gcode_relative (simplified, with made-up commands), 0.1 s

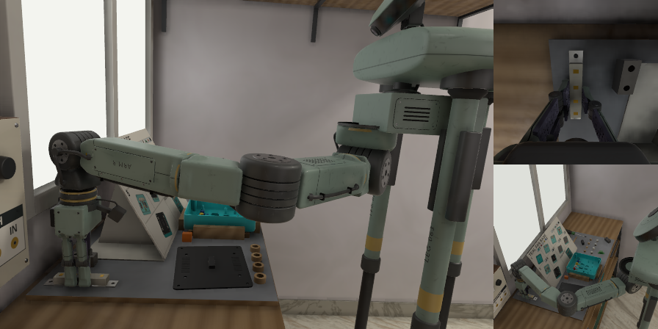R 818 142 795, 0 1 -100, 1 -100 -1, 19. Base. Camera 536 751 1144, -5 -98 -19, -100 4 6

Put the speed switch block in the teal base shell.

G91 G1 X-4.9 Y0.0 Z15.8 A0.0 B0.0 C1.5 S9.5
